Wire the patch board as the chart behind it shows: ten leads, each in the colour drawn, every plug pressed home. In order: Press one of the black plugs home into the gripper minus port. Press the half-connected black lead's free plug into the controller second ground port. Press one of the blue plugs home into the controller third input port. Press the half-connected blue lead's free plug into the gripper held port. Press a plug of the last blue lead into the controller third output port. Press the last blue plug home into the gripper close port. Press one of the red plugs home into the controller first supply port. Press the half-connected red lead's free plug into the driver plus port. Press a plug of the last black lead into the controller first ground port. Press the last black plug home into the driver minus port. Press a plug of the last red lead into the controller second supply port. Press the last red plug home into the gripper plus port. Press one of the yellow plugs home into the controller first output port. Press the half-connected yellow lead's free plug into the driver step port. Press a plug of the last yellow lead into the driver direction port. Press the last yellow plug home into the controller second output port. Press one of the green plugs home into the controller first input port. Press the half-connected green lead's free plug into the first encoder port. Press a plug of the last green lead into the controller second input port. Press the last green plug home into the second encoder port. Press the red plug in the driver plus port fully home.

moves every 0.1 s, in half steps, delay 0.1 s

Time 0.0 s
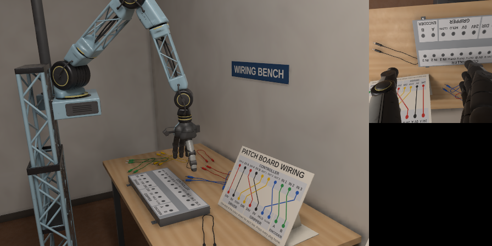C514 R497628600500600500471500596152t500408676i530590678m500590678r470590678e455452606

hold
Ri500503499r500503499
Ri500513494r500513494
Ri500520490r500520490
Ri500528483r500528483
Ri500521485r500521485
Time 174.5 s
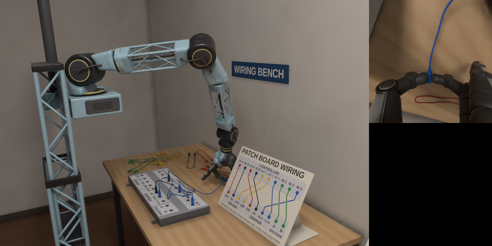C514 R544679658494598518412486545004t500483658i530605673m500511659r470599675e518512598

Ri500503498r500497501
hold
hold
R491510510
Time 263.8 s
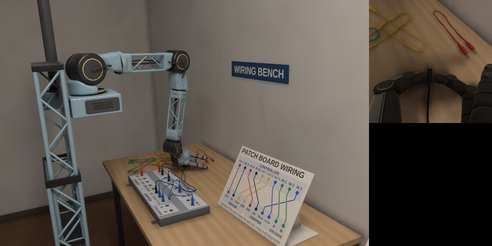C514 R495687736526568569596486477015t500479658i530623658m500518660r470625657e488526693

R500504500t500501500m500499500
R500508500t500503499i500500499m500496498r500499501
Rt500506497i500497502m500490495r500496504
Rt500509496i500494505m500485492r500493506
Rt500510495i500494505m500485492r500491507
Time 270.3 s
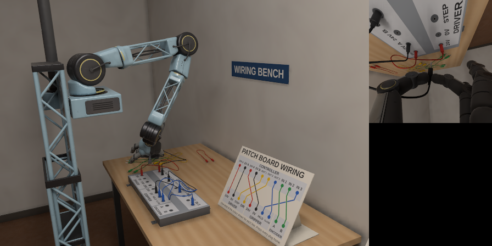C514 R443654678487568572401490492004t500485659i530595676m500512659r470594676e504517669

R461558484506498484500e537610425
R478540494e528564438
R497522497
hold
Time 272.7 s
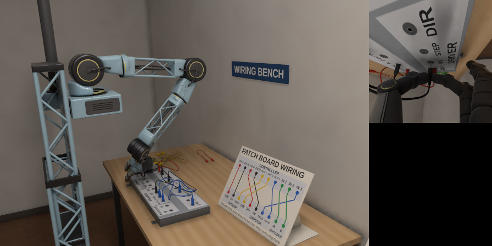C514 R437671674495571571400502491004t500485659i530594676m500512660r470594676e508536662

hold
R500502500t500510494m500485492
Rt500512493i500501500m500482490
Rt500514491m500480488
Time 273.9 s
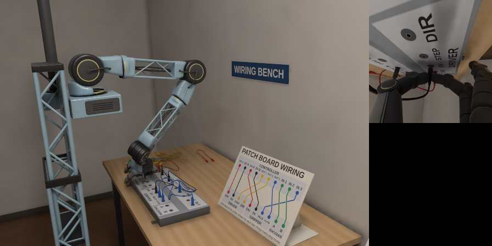C514 R438673674495571571400502491004t500485659i530603673m500512660r470602673e507538662

R500502504t500494499m500507500
R499500507t500494500i500505495m500507501r500511491
R497502508t500497500i500503497m500503501
R498502510r500503497
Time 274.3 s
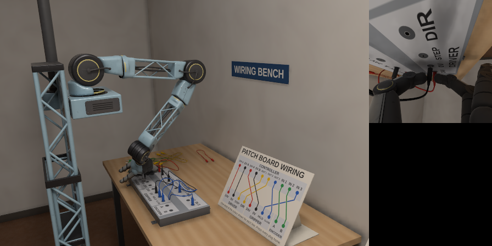C514 R437673675495571571400502490016t500479658i530618662m500519660r470622660e507538662

R499502507t500506500i500507494m500497500
Rm500495500
R500502500m500495500
R500502500t500498500m500495500
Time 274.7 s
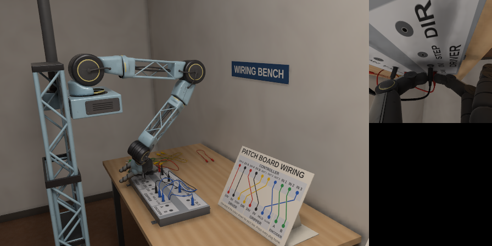C514 R437674677495571571400502491010t500483658i530622659m500516660r470621660e507538663

R500504500t500501499m500496498r500503497
R500506500t500509495i500498502m500485491r500500499
R500510500t500516491i500494505m500476484r500496503
R500512500t500518489i500491508m500474482r500494505
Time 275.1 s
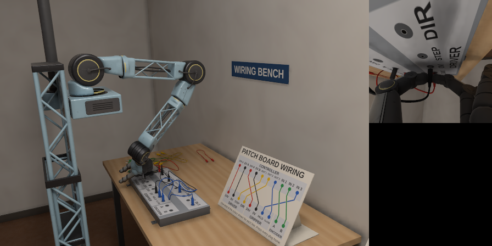C514 R437675677495571571400502491006t500483657i530623659m500513659r470619662e507538663

R501514502i500491507r500494504
R501516502i500492506r500496503
R500520500i500494504r500496502
R500520500r500494504
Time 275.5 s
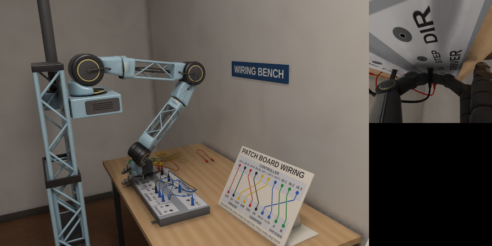C514 R437677677495571571400502491005t500484656i530608670m500513658r470610669e506540663

R500518500
R500520500i500502498m500473483r500494503
hold
hold
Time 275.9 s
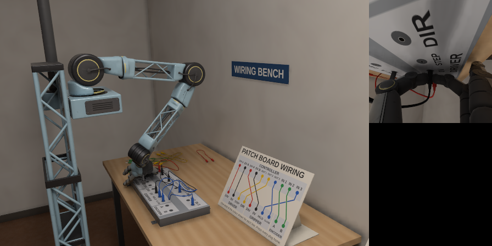C514 R437677676495571571400502491005t500484656i530603673m500513658r470604673e506541663

Ri500505497r500495502
Rr500494503
hold
R499514503t500516492i500504497m500475485r500498501
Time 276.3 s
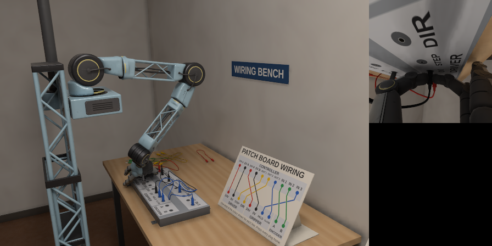C514 R437677676495571571400502490005t500484656i530607671m500513658r470597675e506541663

R499508503t500509496i500506496m500485492r500511494
R501504502t500499500i500514489m500499499r500519489
R500504500t500496502m500505502r500520487
R500496496t500495502i500509493m500506502r500516489e504500489
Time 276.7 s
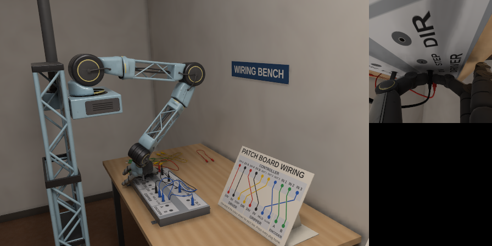C514 R437677676495571570400502491007t500483656i530613666m500514658r470610668e506541664

R502478484t500496502i500507495m500506502r500511491e509484485
R508460477496500502500t500497501m500503501r500507494e501456508
R518450481486500504500t500499500i500506495m500501500e490416537
R526446489479500507500i500505496m500499500
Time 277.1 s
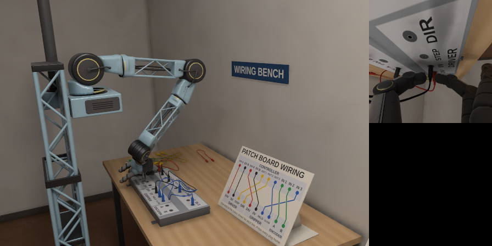C514 R439670672494574567400500490017t500479658i530621660m500519660r470624657e506532665

R527442493475500509500
R529440496475500509500i500501499
R527440506477498508500t500501500
R526442515477498508500
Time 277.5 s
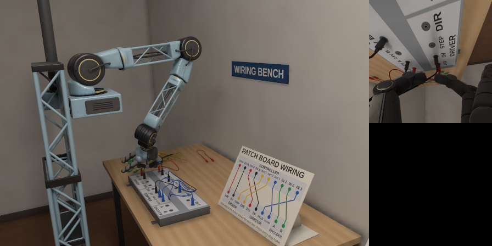C514 R444660671489582556401493491016t500479658i530624658m500518660r470625657e503511670

R525442517479496507500i500502498
R528442519479496507500
R537442530482496508500
R546442541484496509500
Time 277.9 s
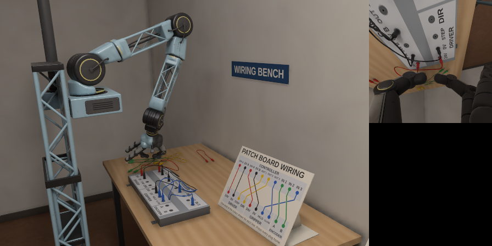C514 R449648674484589543401487490015t500480658i530623659m500518660r470625657e494483674

R550442546486496508500
R563448560487494501500e479410437
R582460584489490490500e475432463
R590474596493488479500e467456504
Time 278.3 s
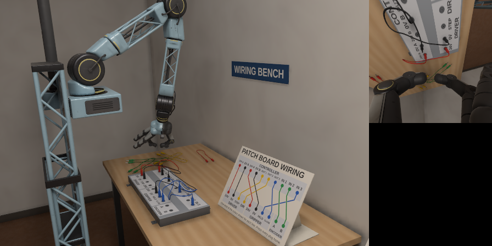C514 R461636685481592534402484488015t500480658i530623659m500518660r470625657e487460664

R578484588501488471500e452472545
R566488576505488467500e439484570
R563490571508488464500e436492578
R568492571509490466500e442500573
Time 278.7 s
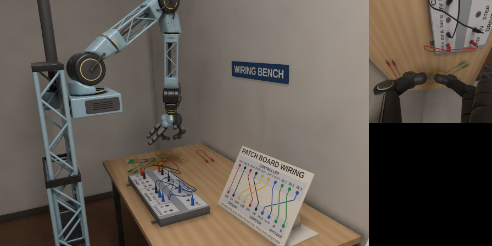C514 R478633703496594533402503479015t500480658i530623659m500518660r470625657e479453669

R574496570509492470500e451508567
R577498571504492474500e459512557
R576500574496494480500e471514543
R576502574485496487500e486514528
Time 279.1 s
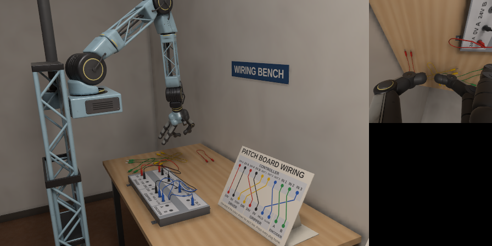C514 R493632718512592536406523473015t500480658i530623659m500518660r470625657e470454681

R572502571473500492500e494516522
R569500568465502494500
R563500564461502495500e496534532
R558502558459502496500e490548548
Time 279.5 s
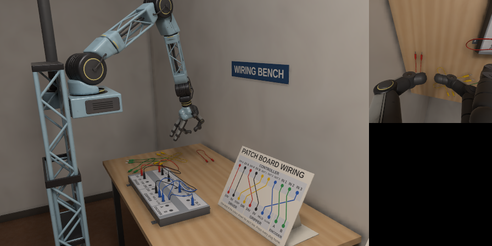C514 R510632734517598514408520467015t500480658i530623659m500518660r470625657e471460686

R553504556457502497500e483560562
R549504553457502497500e485574565
R544506546458500499500e488584562
R542508543458500499500
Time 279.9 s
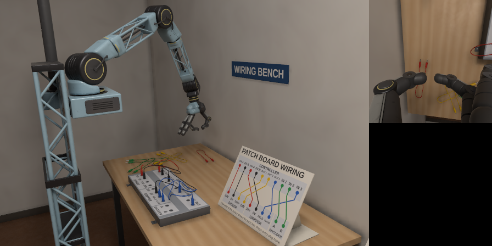C514 R520632743517598487407511464015t500480658i530623659m500518660r470625657e469470694

R539508540461500500500
R533508536464498498500
R531508530469496498500
R529508527469496498500
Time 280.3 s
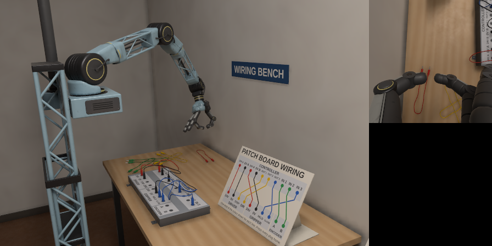C514 R528633750516591462408500462015t500480658i530623659m500518660r470625657e469490705

R528508525471496499500
R523510523474496500500
R520510522476496500500
R519510518478494499500
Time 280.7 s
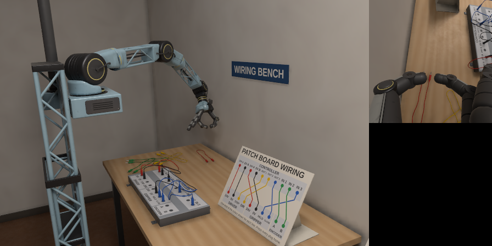C514 R534633755516582445409491460015t500480658i530623659m500518660r470625657e467513712

R517508514482494499500
R513506510487496499500
hold
hold
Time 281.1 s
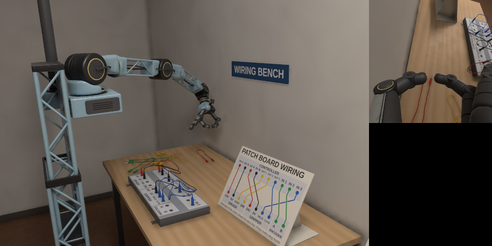C514 R537634758517575436410486459015t500480658i530623659m500518660r470625657e464539713

R500502500
hold
hold
R499502498498500501500
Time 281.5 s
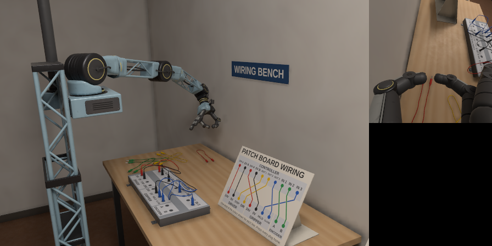C514 R537634758518575436410487459015t500480658i530623659m500518660r470625657e464539713

R499506498
R500516500e497520499
R502528499e498524501
R501538497e500534500
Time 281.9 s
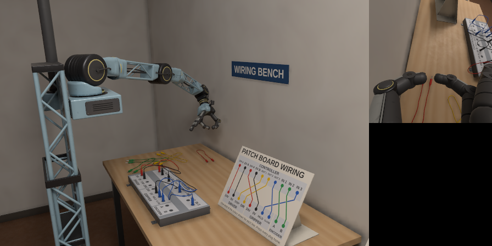C514 R537636758517575436410486459015t500480658i530623659m500518660r470625657e464543713

R502544499e500546500
R500554500e499560498
R500560500e499564498
R500554500e499556498
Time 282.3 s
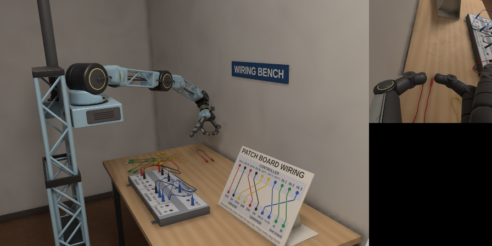C514 R537647758517575436410486459015t500480658i530623659m500518660r470625657e464553713

R500544500e500546500
R500546500e500546500
R500546500e500546500
R500546500e500544500
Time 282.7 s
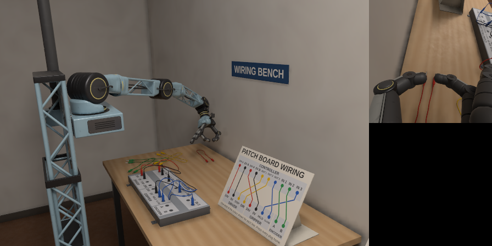C514 R537659758517575436410486459015t500480658i530623659m500518660r470625657e463567713

R500546500e500546500
R500546500e500544500
R502546499e500544500
R502546499e500546500
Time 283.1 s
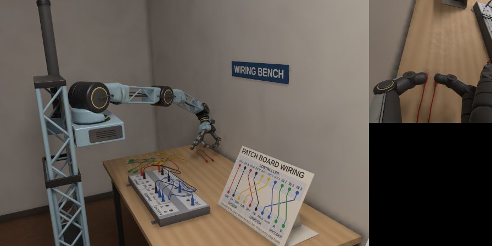C514 R537667758517575436410486459015t500480658i530623659m500518660r470625657e463574713

R500546500e500546500
R500544500e500544500
R500542500e501538502
R500536500e501528502
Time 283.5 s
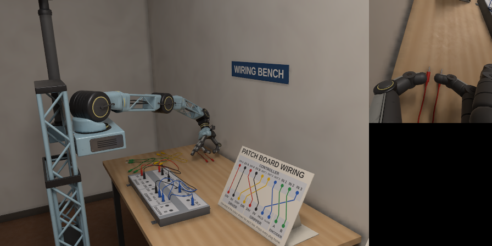C514 R537677758517575436410486459015t500480658i530623659m500518660r470625657e463584713

R500524500e501518502
R500512500e500512500
Re499506498
hold
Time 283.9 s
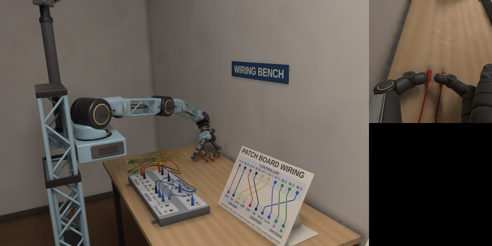C514 R537681758517575436410486459015t500480658i530623659m500518660r470625657e464588713

hold
hold
hold
R499502498500498500500
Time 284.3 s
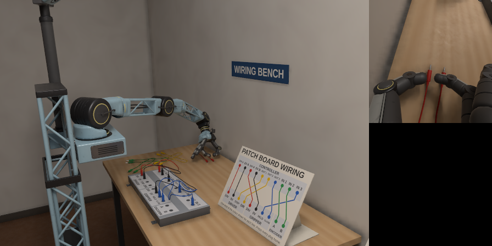C514 R537681758517575436410486459015t500480658i530623659m500518660r470625657e464589713

R501506497500492500500
R500508496500490500500
R498508496500490500500
R498510496500492500500
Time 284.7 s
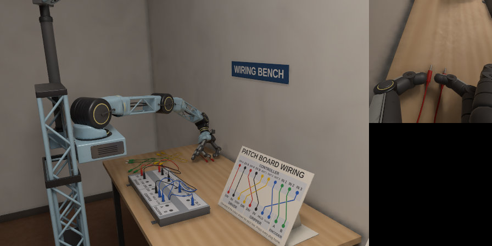C514 R537683757521575437412486455015t500480658i530623659m500518660r470625657e463585714

R500510500
R500512500
R500512500
R500512500
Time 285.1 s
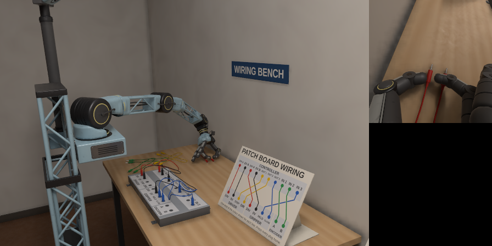C514 R537685757522575437413486452015t500480658i530623659m500518660r470625657e463583714

R500512500
R499514498
R500512500
R500498500t500499501
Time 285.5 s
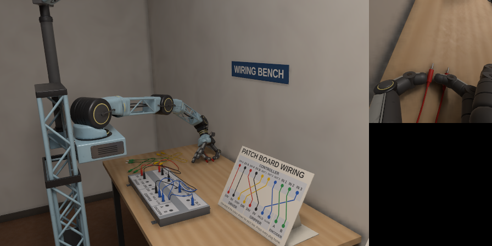C514 R537687757523575437413486452014t500480657i530623659m500518660r470625657e463586714

R497498499
hold
R499500498
hold
